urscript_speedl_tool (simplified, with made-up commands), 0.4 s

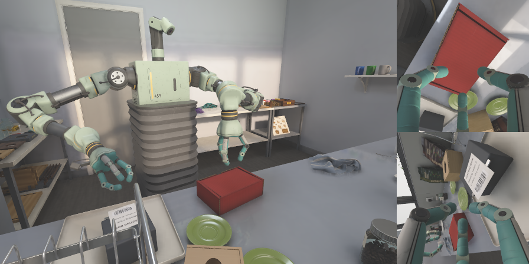R -250 315 558, 72 41 -55, -5 84 55, 25, tips 0 -21 147, 18 10 146, -18 10 147. L 113 300 681, 4 100 -6, 100 -3 5, 56, tips 0 36 146, 31 -18 147, -31 -18 147. Base. Camera 1238, -1 27 96, 100 2 0

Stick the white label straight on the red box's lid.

right: speedl(in_tool([0.073, 0.063, 0.016, 0.35, 0.12, -0.67]), a=5)
right: rq_move(209)
right: set_thumb([0.000, 0.000, 0.000])
right: set_index([0.000, 0.000, 0.000])
right: set_middle([0.000, 0.000, 0.000])
left: speedl(in_tool([0.000, 0.000, 0.000, 0.00, 0.00, 0.00]), a=5)
left: rq_move(154)
left: set_thumb([0.000, 0.000, 0.000])
left: set_index([0.000, 0.000, 0.000])
left: set_middle([0.000, 0.000, 0.000])
set_base([0.000, 0.000, 0.000])
